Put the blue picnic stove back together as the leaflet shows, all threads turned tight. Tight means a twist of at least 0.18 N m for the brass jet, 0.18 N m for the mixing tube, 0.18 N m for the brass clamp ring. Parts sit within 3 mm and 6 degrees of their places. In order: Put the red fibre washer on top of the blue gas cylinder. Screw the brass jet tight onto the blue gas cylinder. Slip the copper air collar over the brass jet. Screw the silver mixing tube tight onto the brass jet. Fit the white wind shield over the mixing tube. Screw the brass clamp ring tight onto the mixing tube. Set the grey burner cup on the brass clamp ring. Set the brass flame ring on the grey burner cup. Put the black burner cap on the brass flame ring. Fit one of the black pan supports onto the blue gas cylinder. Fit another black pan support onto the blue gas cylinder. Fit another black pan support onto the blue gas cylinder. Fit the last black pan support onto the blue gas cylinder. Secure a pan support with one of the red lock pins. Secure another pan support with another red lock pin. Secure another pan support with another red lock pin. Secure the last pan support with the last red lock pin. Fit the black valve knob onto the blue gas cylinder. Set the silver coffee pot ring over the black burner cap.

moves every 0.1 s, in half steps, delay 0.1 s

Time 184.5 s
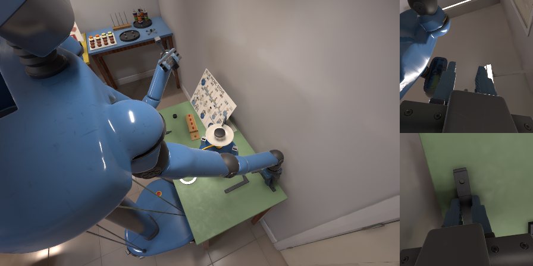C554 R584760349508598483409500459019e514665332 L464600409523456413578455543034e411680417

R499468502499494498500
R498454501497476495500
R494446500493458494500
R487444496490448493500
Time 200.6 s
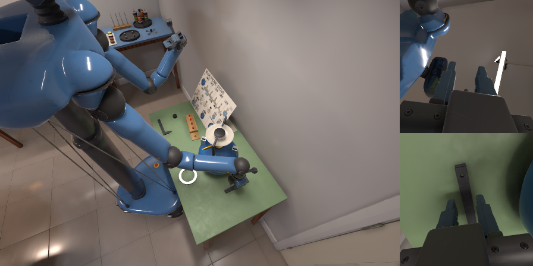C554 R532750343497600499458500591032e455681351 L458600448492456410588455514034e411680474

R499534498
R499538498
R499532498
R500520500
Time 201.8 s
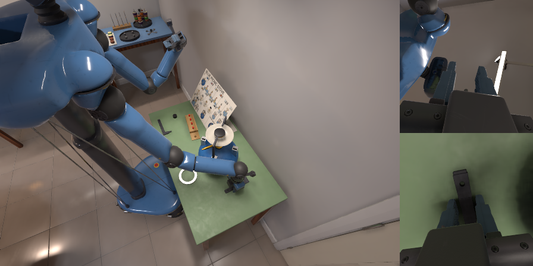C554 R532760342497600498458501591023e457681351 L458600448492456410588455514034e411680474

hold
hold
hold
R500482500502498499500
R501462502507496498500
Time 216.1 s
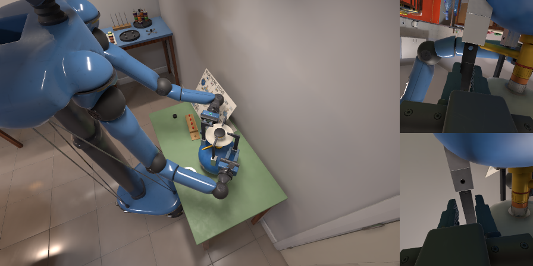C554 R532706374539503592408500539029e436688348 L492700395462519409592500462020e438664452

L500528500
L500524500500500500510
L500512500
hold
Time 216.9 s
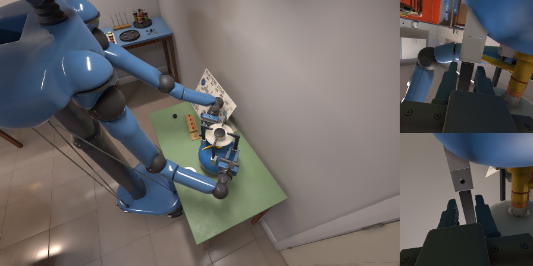C554 R532706374539503592408500539029e436688348 L492706396462519409592500462030e443659452

R509484490497502495500 L506496516
R520466481495506490496 L513492533499500498500
R536442477486508483500 L522480552494494486500
R550426479479506479500 L529468565489488472500
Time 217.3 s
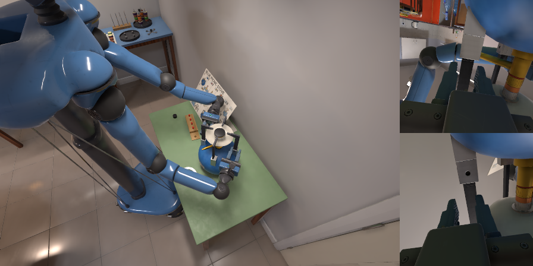C554 R534703372541504591409504541029e437687347 L493706399463519409592499462030e445656454

R552422494472502481500 L523456559487486467500
R548426514467498484500 L515444548487486465500
R543434538462494487500 L505434535488486463500
R541444560457492492500 L497422524487482459500
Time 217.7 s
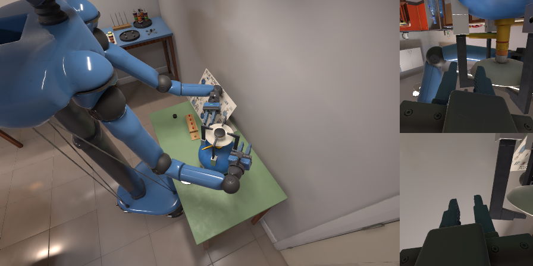C554 R545686371543516589411526539025e445685346 L499696412477518404593474472030e435666460

R533458580456490495500 L490414514486480454500
R521470593456490500500 L484406506485478450500
R506484602460492503500 L480404498488474447500
R495496603463492506500 L475404493490472447500
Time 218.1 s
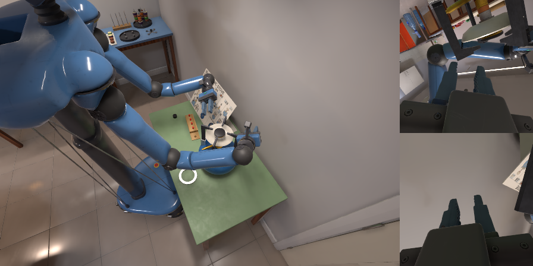C554 R552677388538543582410539521025e456681350 L497678416497514401580441489030e420677461

R483506601467492507500 L470402489494472448500
R473514599469494508500 L468402487497472447500
R462520595470496510500 L467400486501470448500
R452526592474498511500 L465400486502470451500
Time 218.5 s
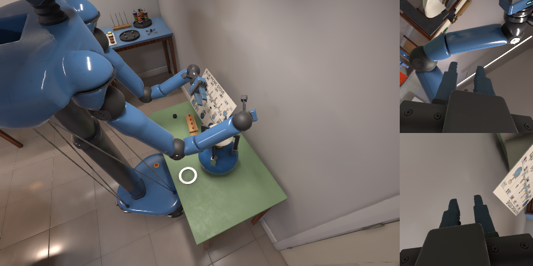C554 R549678411531566569408538505025e461678361 L491657414523507403551414506030e405684459

R446530586474498511500 L464402489504472457500
R439536580474496511500 L466404494506472464500
R433540572476496510500 L475422499506478473500
R427544566478496510500 L485448502503486482500
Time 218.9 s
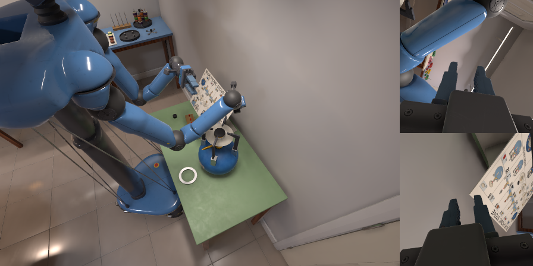C554 R537685430524581554405531496025e459678373 L484635412545500411518402509030e397687457

R423548559478496510500 L493472502501494490500
R418552551476496510500 L498490499
R416556544476496510500 L500498500500500500500
R414558538478496510500
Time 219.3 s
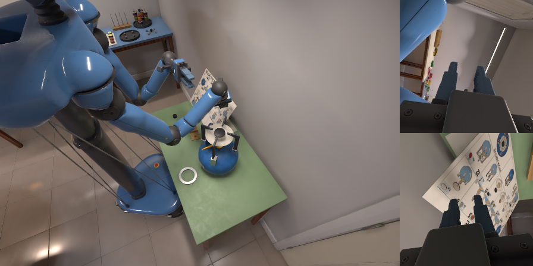C554 R520696444516591539403522489025e452679380 L481628412551497414509401508030e397687457

R413560527479496508500
R413564519479496508500
R413568512479496508500
R415570506479496508500
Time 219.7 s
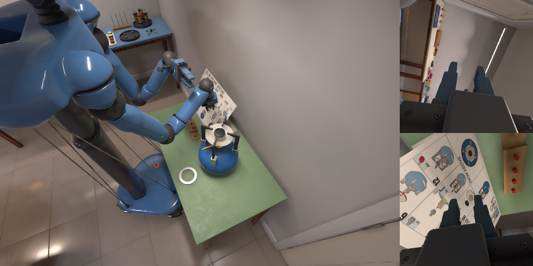C554 R501709450509597523402513483025e444682383 L481628412551497414509401508030e397687457

R419574499481496507500
R423578494481494507500
R432580489483494508500
R444582486486496506500
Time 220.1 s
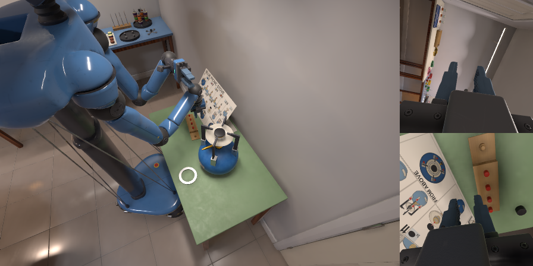C554 R482726450503600508403505478025e435684382 L481628412551497414509401508030e397687457

R462572489491498504500
R481550494496498501500
R492528498
hold
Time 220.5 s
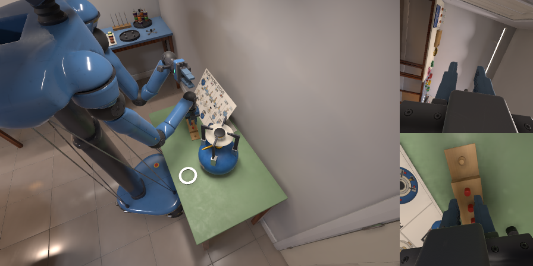C554 R474742448500600500403500475025e432685380 L481628412551498414509401508030e397687457

hold
R500498500
hold
R500502500
R500514500
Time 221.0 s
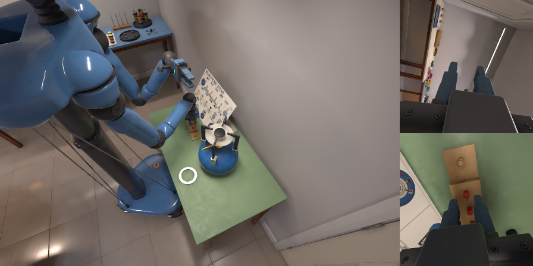C554 R473743448500600500403500475025e432686380 L481628412551498414509401508030e397687457

R500526500
R499534502
R499536502
R500530500
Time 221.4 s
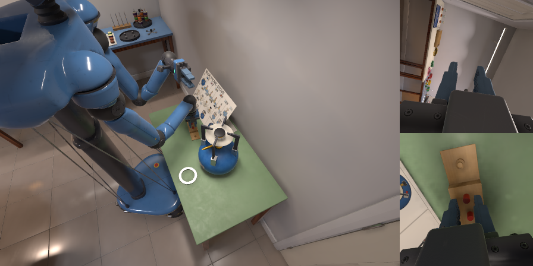C554 R473748448500600500403500475025e432685380 L481628412551498414509401508030e397687457

R500520500
hold
hold
R500498500500500500475
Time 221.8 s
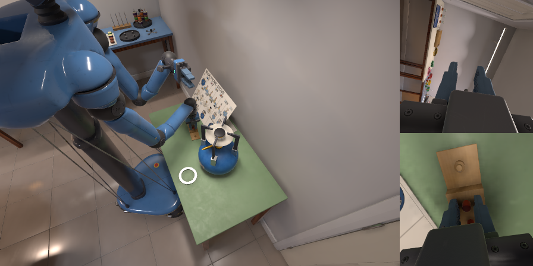C554 R473753448500600500403500475025e432685380 L481628412551498414509401508030e397687457

hold
R500500500
hold
hold
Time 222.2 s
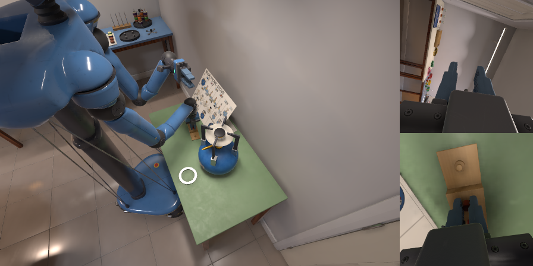C554 R473753448500600500403500475012e432685380 L481628412551498414509401508030e397687457

hold
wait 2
R500484500
R500466500
R500454500
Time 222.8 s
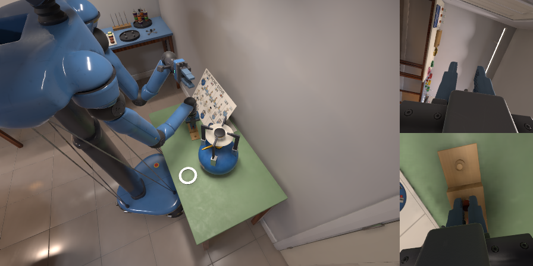C554 R473750448500600500403500475011e432685380 L481628412551498414509401508030e397687457

R502444501501498502500
R513426506508496502500
R523412513513494504500
R537408515520490504500
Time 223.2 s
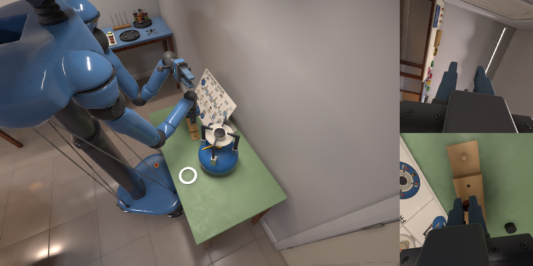C554 R475736449499600504404500473011e432685380 L481628412551497414509401508030e397687457

R551410517524488503500
R561412513527486501500
R566416509528484498500
R572422502526482495500
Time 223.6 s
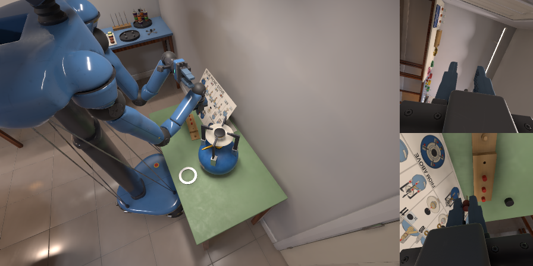C554 R487716452496597523407505464011e438684381 L481628412551497414509401508030e397687457

R574426495525482493500
R577428487524484490500
R579432479524484488500
R581436472522484488500
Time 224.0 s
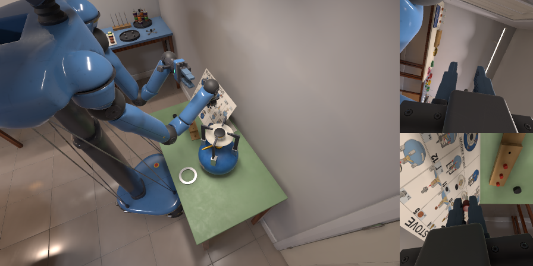C554 R504699451498591541413518454011e448681382 L481628412551497414509401508030e397687457

R579438465519484485500
R577444456517484484500
R577448450517486484500
R574454440517488484500
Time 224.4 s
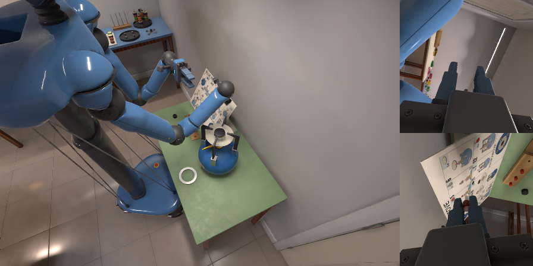C554 R522686442501584554422535448011e458677378 L481628412551497414509401508030e397687457

R570460433515488484500
R565466427513488485500
R562470422513490485500
R556478414512492487500
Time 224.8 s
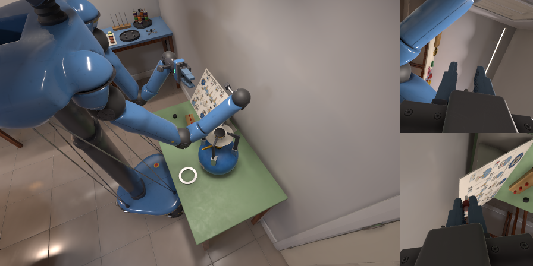C554 R537678427505577564432550446011e467673371 L481628412551498414509401508030e397687457

R549484410510492486500
R542492406510492488500
R534500404511494491500
R527508401513494491500
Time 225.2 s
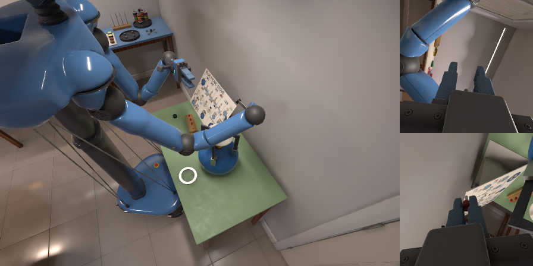C554 R548675406508570571441561447011e472671361 L481628412551498414509401508030e397687457

R518516401515496492500
R508524402516498494500
R496532405518500495500
R487538409522502496500
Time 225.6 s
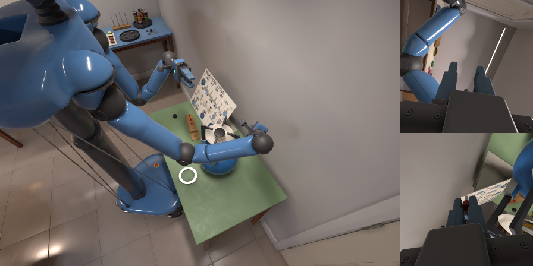C554 R551679384510560579446570453011e472671349 L482628412551498414509401508030e397687457

R479546415523504498500
R468552424527506500500
R459558434529508500500
R453564447533512501500
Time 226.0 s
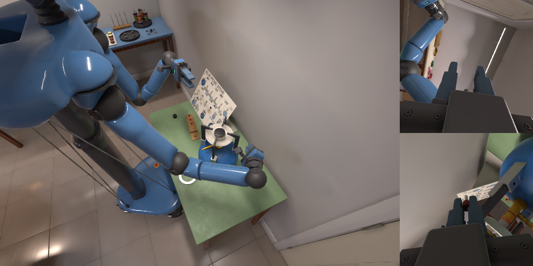C554 R546690366514543589446578470011e464675340 L481628412551498414509401508030e397687457

R447566460535516502500
R443568479539520503500
R442570498541524503500
R453564524536524506500
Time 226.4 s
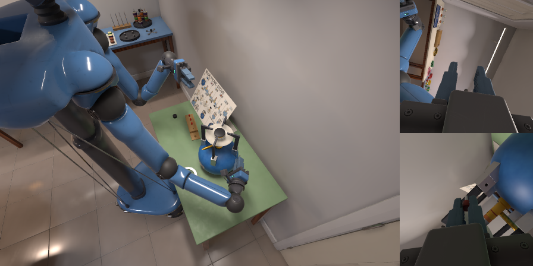C554 R534705358526517595442582501011e451682338 L481628412551498414509401508030e397687457

R469552543529522506500
R489534547517514505500
R503514538508506502500
R507504521
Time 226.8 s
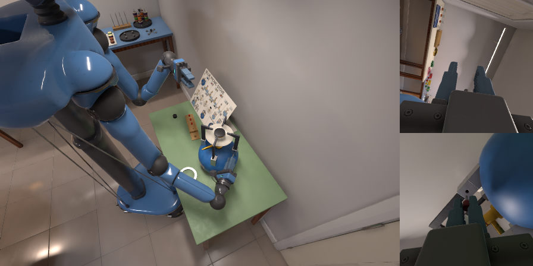C554 R529715367538500592441577524011e439687345 L481628412551497414509401508030e397687457

hold
hold
hold
R503498505
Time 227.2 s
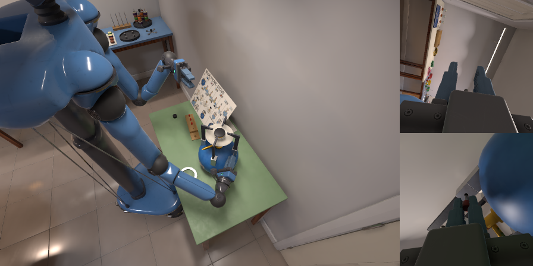C554 R529715368538500592441577525011e439687345 L482628412551498414509401508030e397687457

R505498512500498500500
R507500512
R505500510
R504498509
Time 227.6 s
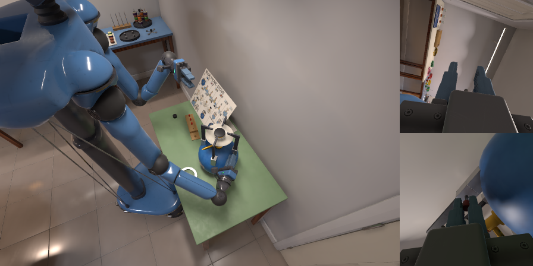C554 R530715371538500593441577524011e440687346 L481628412551498414509401508030e397687457

R504498509
hold
hold
hold
R504500509
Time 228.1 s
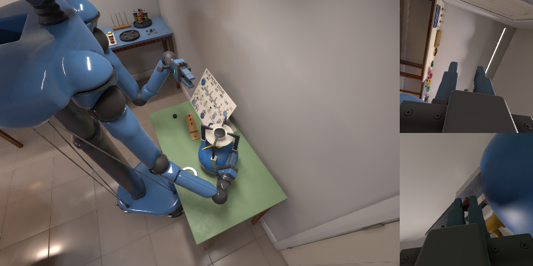C554 R531715372538500593441577524011e440687346 L481628412551498414509401508030e397687457

R506500516
R506500516
R504500514500500500510
R504498507
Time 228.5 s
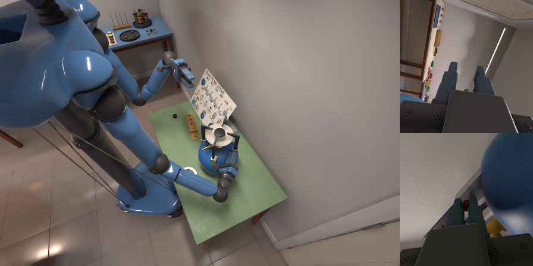C554 R532715375538500593441577524011e440687347 L481628412551498414509401508030e397687457

hold
hold
hold
hold
